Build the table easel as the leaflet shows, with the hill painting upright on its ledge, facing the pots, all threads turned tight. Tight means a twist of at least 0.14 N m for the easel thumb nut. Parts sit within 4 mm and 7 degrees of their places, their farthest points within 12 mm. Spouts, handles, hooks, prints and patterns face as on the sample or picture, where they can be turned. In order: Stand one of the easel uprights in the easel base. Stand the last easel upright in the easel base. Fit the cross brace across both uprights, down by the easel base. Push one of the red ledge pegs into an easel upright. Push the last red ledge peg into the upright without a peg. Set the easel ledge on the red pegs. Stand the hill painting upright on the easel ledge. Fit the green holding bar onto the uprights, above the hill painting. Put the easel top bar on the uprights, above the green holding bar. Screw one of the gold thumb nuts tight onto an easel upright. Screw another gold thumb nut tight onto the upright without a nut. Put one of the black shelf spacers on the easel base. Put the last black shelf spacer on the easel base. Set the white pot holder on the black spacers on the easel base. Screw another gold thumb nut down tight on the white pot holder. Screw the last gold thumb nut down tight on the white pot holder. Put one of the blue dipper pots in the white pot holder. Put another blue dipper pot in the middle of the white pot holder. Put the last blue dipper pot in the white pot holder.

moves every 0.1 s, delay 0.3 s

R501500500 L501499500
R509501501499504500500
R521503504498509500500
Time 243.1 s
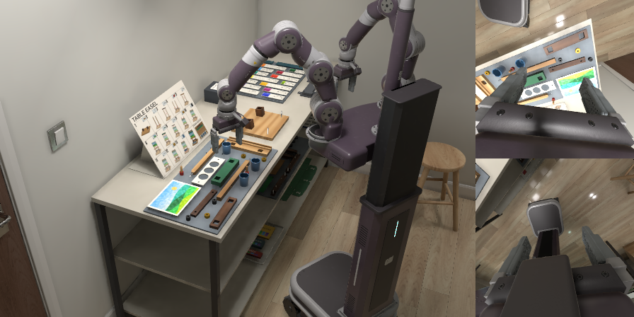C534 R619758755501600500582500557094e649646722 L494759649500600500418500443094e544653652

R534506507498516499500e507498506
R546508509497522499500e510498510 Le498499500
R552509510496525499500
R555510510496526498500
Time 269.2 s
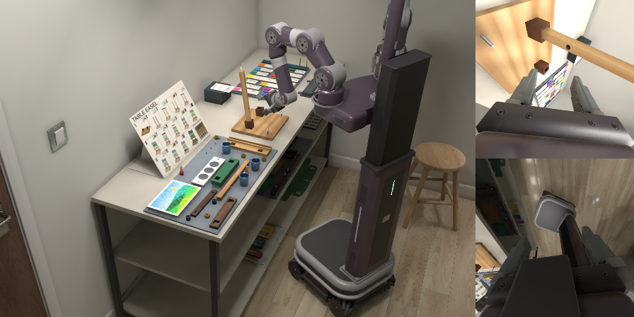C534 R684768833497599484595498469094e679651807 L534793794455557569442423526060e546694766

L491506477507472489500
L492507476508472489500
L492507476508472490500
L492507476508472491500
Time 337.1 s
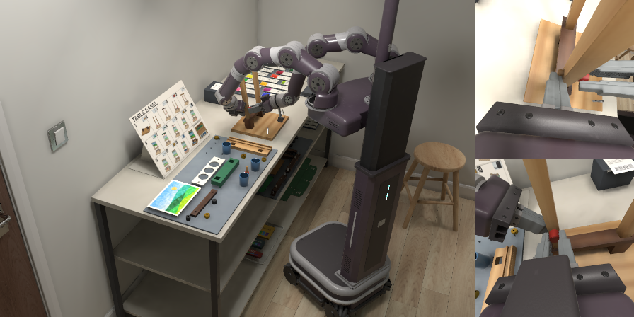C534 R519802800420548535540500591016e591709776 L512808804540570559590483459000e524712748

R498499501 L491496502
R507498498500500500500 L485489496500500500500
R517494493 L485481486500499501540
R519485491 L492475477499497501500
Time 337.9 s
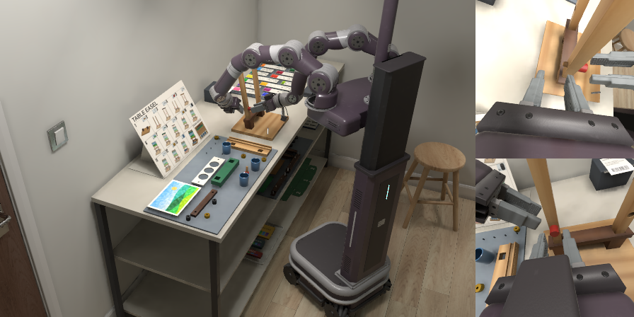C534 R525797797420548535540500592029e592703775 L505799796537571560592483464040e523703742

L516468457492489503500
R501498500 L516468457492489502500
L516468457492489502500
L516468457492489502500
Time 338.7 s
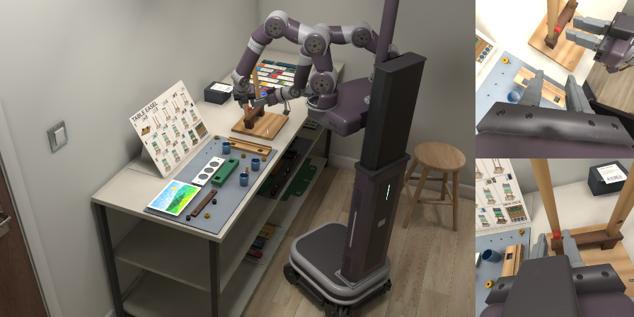C534 R525791797420548535540500591029e594697775 L516772760511585551599488500040e546663721

L508485479495495501500
L505492489497497501500
hold
hold
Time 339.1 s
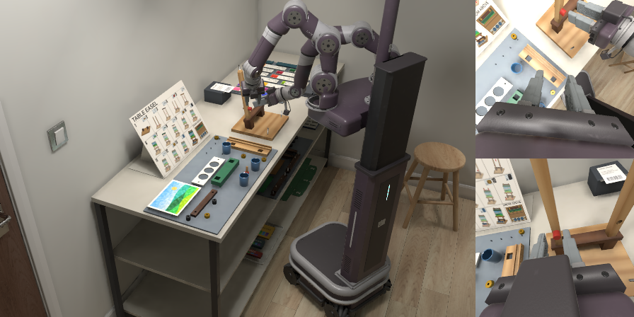C534 R526791797420548535540500591029e594697775 L521762746502589545599491513040e559653715

L501499500
B500500501
B500502508
B499506520
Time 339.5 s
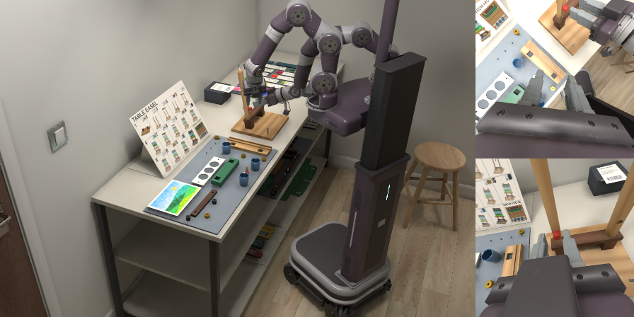C534 R525791797420548535540500591029e594697775 L521762745501590544599492514040e560653714

B498510535
B497513549
R500499498 B496516560
B495519567
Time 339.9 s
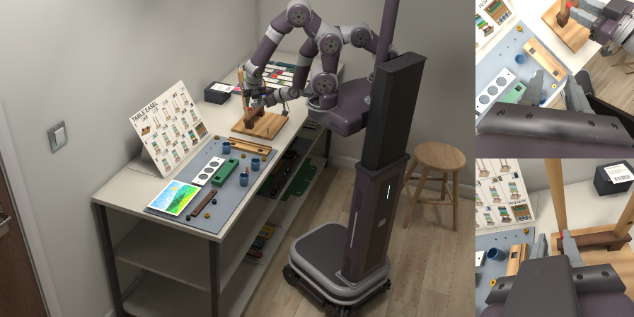C534 R520791790418548531535501594029e590697770 L519762738498590543598492520040e559653708

B495520571
B495520573
B495519572
B495517566
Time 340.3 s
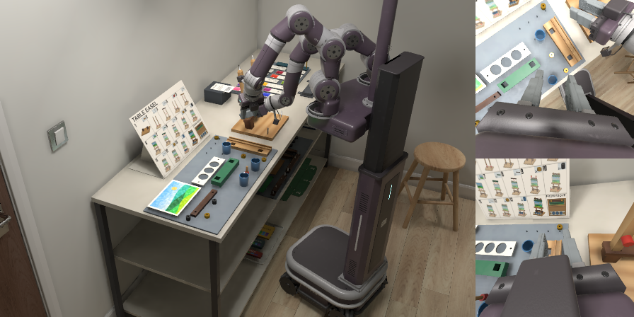C534 R505791759413548514516500599029e577697754 L514762708490590543592492538040e560653688

B496515558
B497513547
B498509533
B498505519
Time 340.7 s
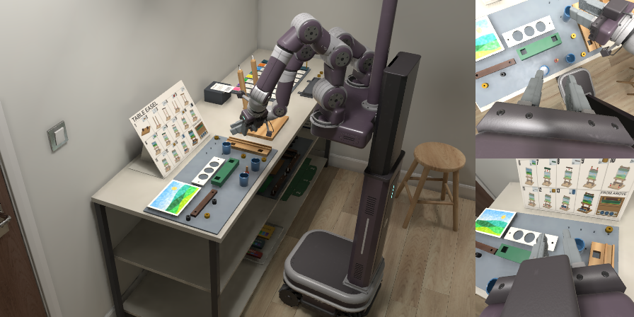C534 R497791726412548497497500600029e568697736 L515762677482590540582492556040e564652667

hold
hold
hold
hold
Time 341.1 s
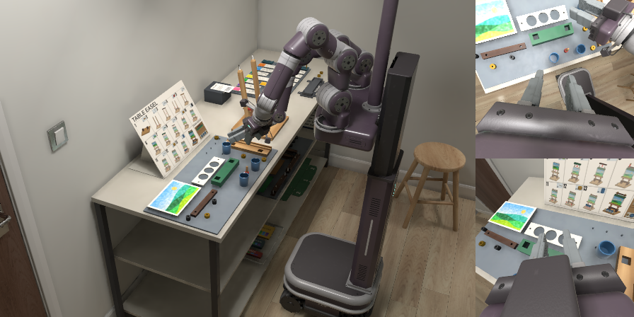C534 R496791715413548491490500599029e566697729 L517762667479590539578492561040e567652660

hold
hold
hold
hold
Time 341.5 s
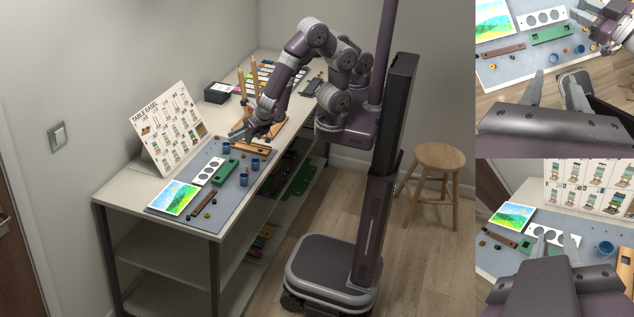C534 R495791715413548491490500599029e566697729 L517762668479590539579492561040e567653660

R507507495502493495530
R514516487504486489500
R518521483506482485500
R520522482506481483500
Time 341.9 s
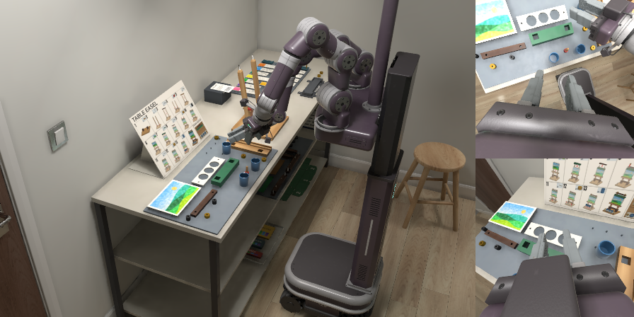C534 R496793714415550488486500599044e566697730 L517762668479590539579492561040e567652660

R522523482506480483500
R522523483507479483500
R519519486506482485500
R516515490504487488500
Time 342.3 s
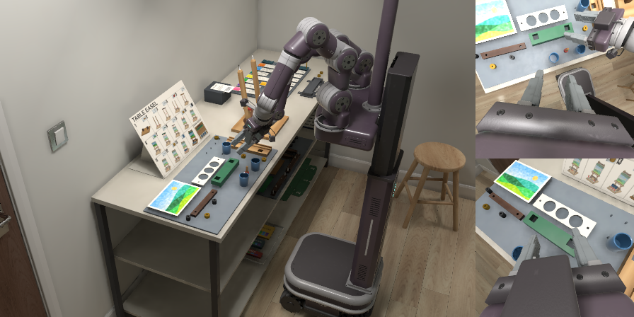C534 R504802707434570473459497591059e565696732 L517762668479590539579492561040e567653660

R509508495502492494500
R504502499501497498500
hold
hold
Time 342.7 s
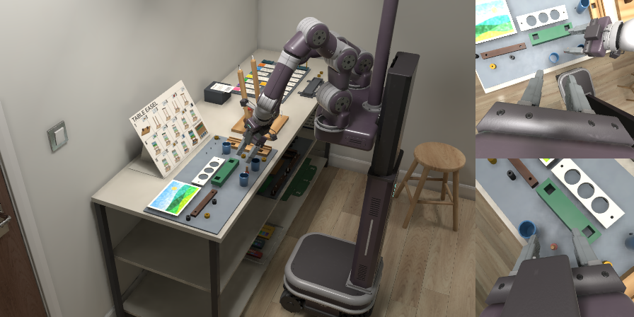C534 R510809702453581466442500581059e563698732 L517762668479590539579492561040e567652660

hold
hold
R503504498500500500466
R505509496
R506512496
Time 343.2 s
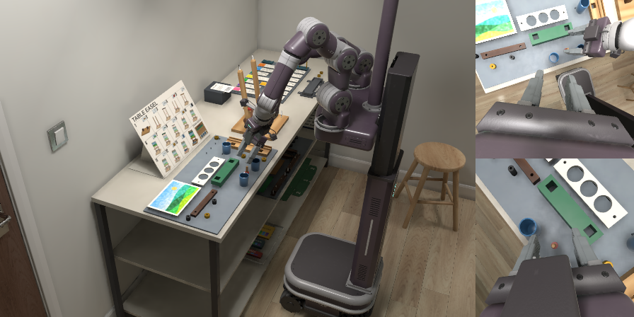C534 R511809702453582466441500581059e563698732 L517762668479590539579492561040e567652660

R505513497
R503514499499500500500
R502514500
R501513500
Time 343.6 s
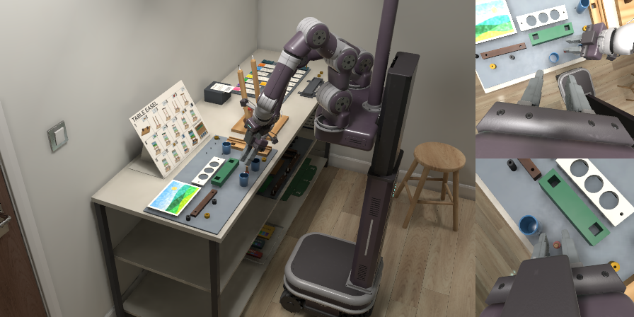C534 R512814700454582466441500581025e563702730 L517762668479590539579492561040e567652660

R501511500
R502506500
hold
hold
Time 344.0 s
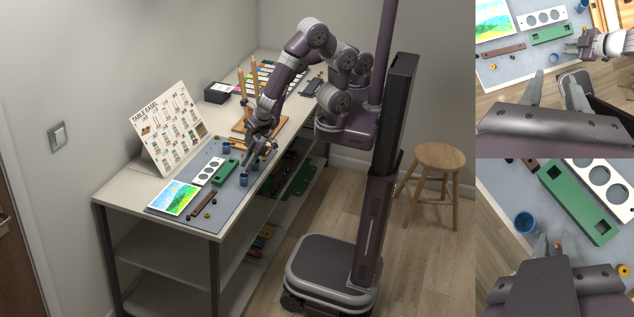C534 R512820700454582466441501581025e562708730 L517762668479590539579492561040e567652660

R501499501500500500474
hold
hold
hold
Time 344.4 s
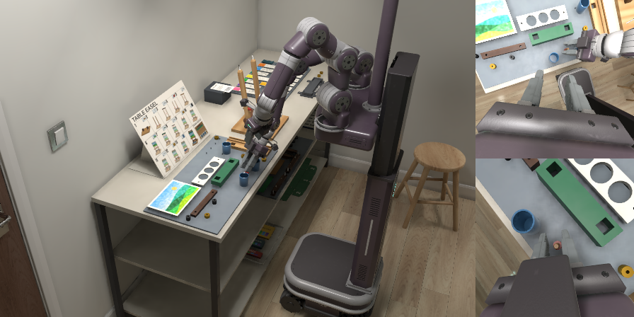C534 R512821700454582466441501581021e562708730 L517762668479590539579492561040e567652660

R501498500
R501492500
R502485501
R502480501
R501478501
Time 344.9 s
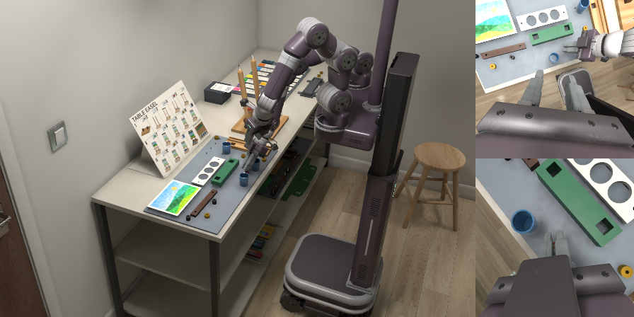C534 R512820700454582466441501581008e562708730 L517762668479590539579492561040e567652660

R500481500
R501485500
R501491500
hold
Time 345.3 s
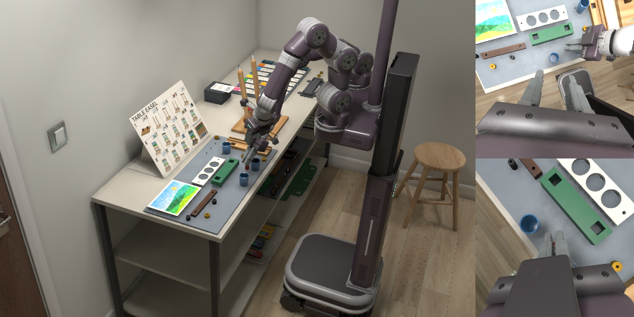C534 R512812700454582466441501581008e564700730 L517762668479590539579492561040e567652660

hold
hold
R501488501
R502478501
R502476501
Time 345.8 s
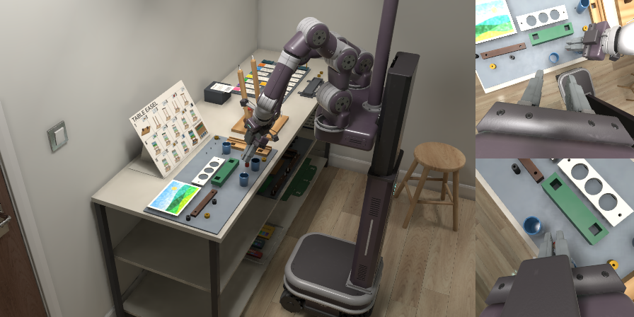C534 R512810700454582466441501581008e564698730 L517762668479590539579492561040e567652660

R501479500
R501487500
hold
hold
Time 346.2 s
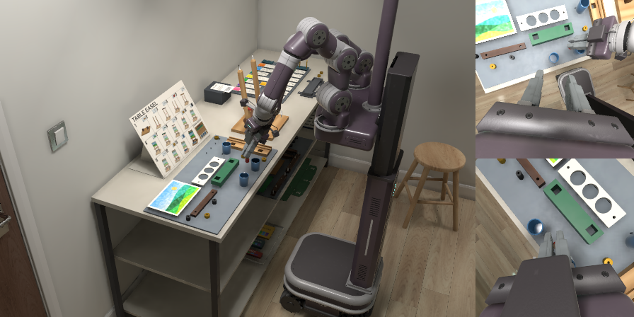C534 R512802700454582466441501581008e566690731 L517762668479590539579492561040e567652660

B500499500
B501493500
B504482500
B507469500
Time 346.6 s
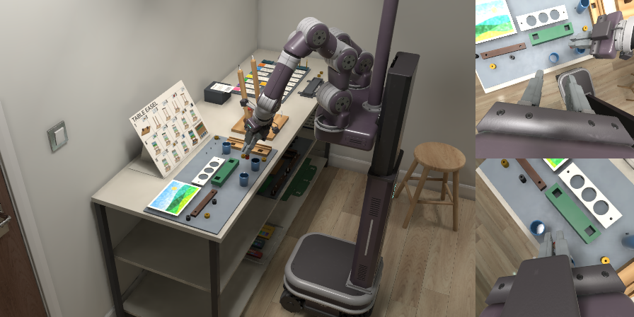C534 R512800700454582466441501581008e567689732 L517762668479590539579492561040e567653661

B509458500
B511449501
B512441501
B513438500
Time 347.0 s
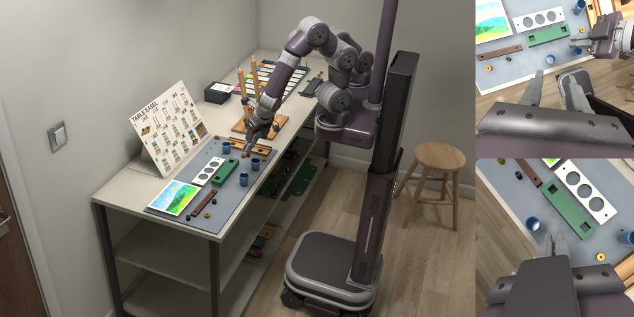C534 R514800709454582466441500581008e569689744 L519762676479590539579492561040e570652673

B513438500
B513440500
B512446501
B510454501
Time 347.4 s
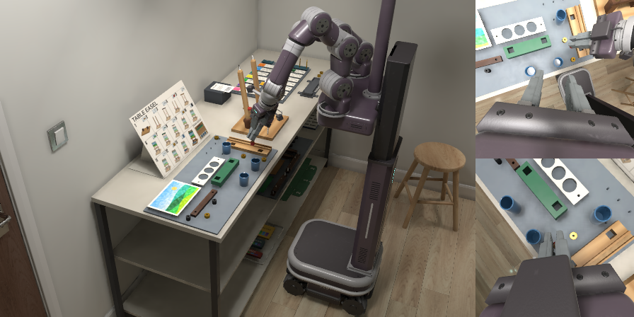C534 R520800735454582466441501581008e575689769 L525761703479590538579492561040e575652698

B507464500
B505476500
B502489500
hold
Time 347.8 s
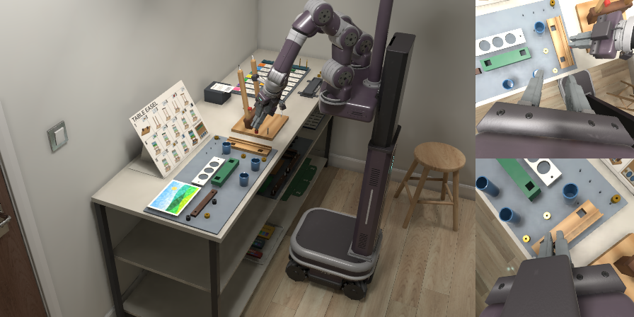C534 R525800757454582465441501581008e579689790 L530761725479590538578492562040e579653718

hold
hold
hold
hold
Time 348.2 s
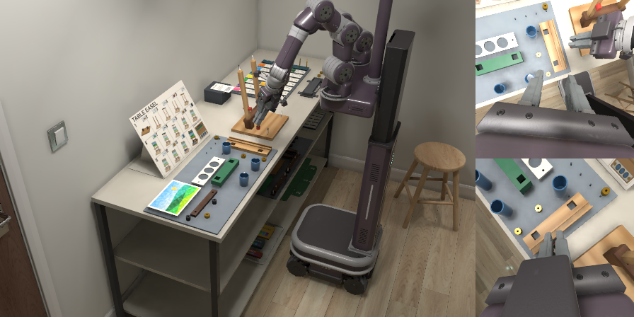C534 R526800761454582466441501581008e580689792 L531762729479590538578492562040e580653721

hold
hold
hold
hold
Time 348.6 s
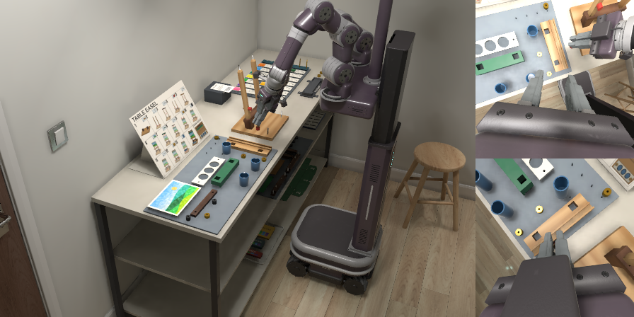C534 R526800761454582466441501581008e580689792 L531762729479590538578492562040e580652721

R509496506503492507500
R517493512506485514500
R521492515508481518500
R522492515509479520500
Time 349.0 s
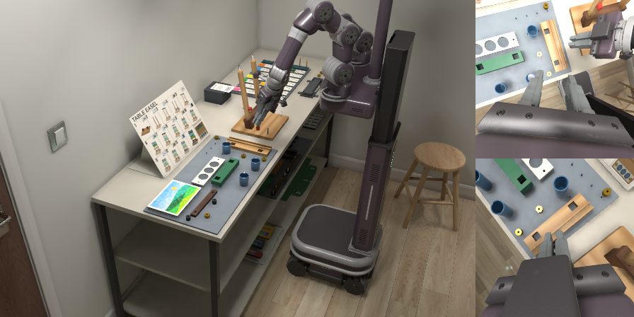C534 R526799761453581465440500580008e580688793 L530762728479590539578492562040e580653721

R521492515509478520500
R520492515509478520500
R518492516509479520500
R518492517509479520500
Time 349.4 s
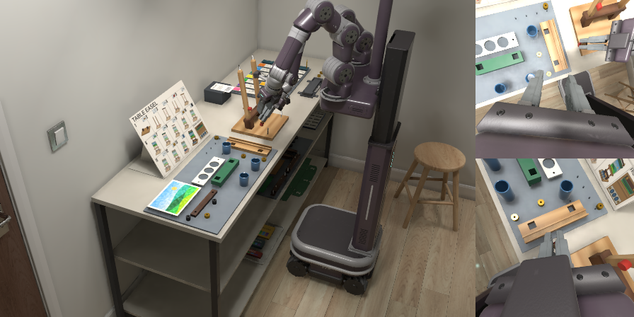C534 R535796767443572459423472558008e583687798 L531762729479590539578492562040e580653721

R517492518510478520500
R515492519510478520500
R514492519509478520500
R513492520509478520500
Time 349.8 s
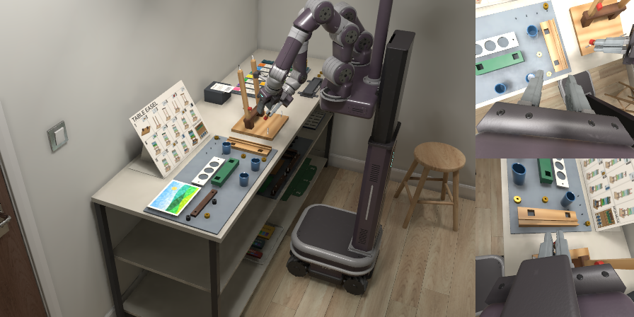C534 R542793774439560449422444527008e583689807 L531762728479590539578492562040e580653721

R511492519508479518500
R509493518507481516500
R507495514506485513500
R505496511505489511500
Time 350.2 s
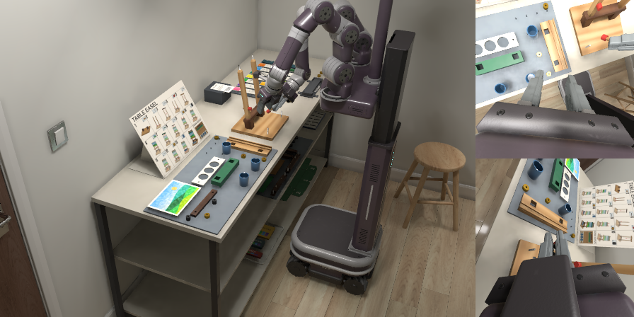C534 R547789782440550437439421495008e582691821 L531762728479590539578492562040e580653721

R505496514506487512500
R506494520508482516500
R506493524509479519500
R505493525509478519500
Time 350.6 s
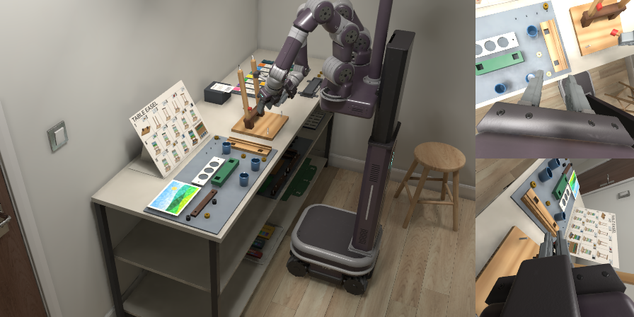C534 R550787788446544429458412477008e583692831 L531762729479590539578492562040e580653721

R503493526509478519500
R501493526509478520500
R500493527509478520500
R499493527510479519500
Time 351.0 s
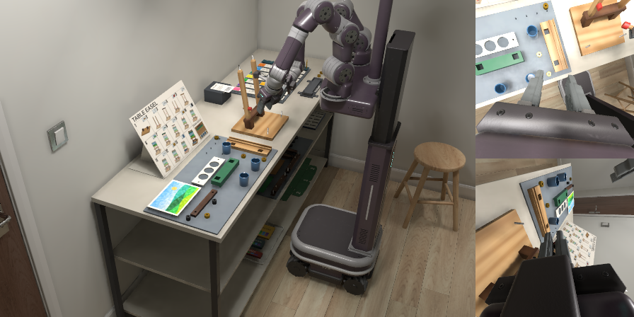C534 R552784798458540419494409458008e586692843 L531762729479590539578492562040e580653721

R497494528510479519500
R495494529509478519500
R493494531509478519500
R492494530509479519500
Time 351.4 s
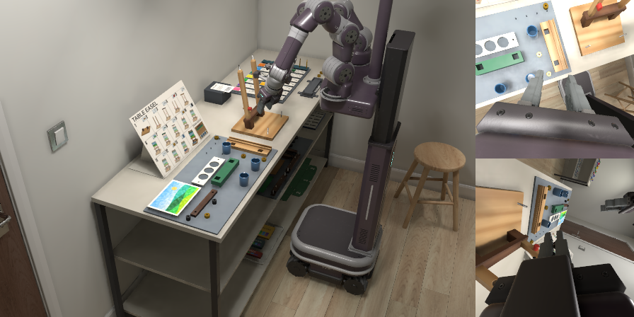C534 R551782808471541413530418451008e587692849 L531762729479590538578492562040e580653721

R494495526508482517500
R496496521506485514500
R498497512504492508500
hold
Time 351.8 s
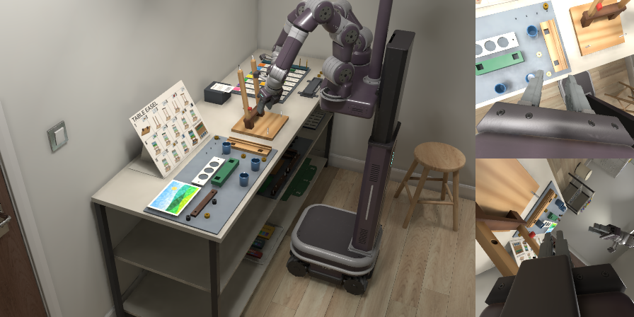C534 R548780823488547412570441459008e586694855 L531762729479590538578492562040e580653721

hold
R501499499500500500500
L501500502501500499515
L502502512504497496500
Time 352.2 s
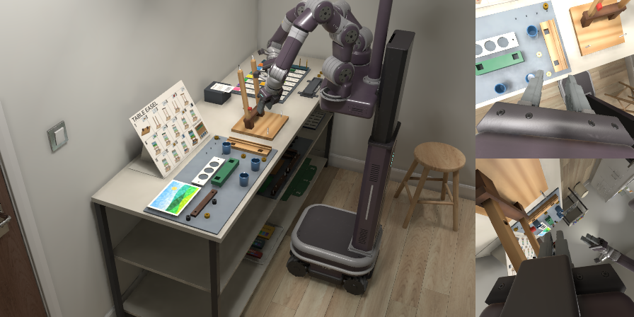C534 R546779827492550414579450464008e586694856 L531762729479590538578492562040e580653721

L504504524508494492500
L506506536513490488500
L506508545516488485500
L506509550518487483500
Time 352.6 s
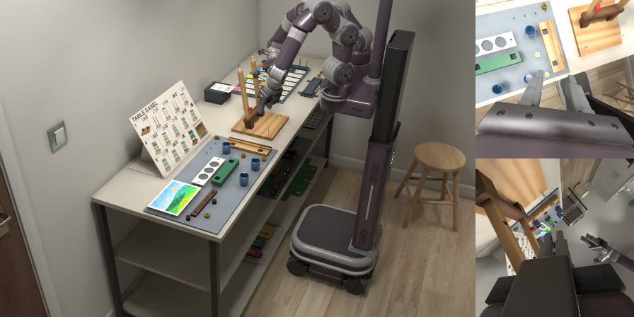C534 R546779827492550414579450464008e586694856 L531762732482589542576486563040e577653722

L507509551519487483500
L507508552519486483500
R501499500 L505507551519486483500
L505507551519486482500
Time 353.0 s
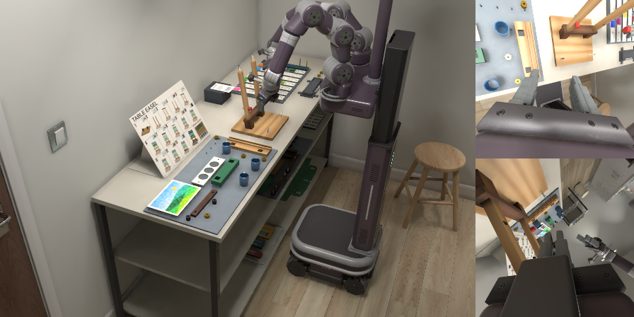C534 R546779827492550414579450464008e586694856 L533766752493580559557455568055e567659724

L505507551519486482500
L505507550519486483500
L504507550519486483500
L503507550519486483500
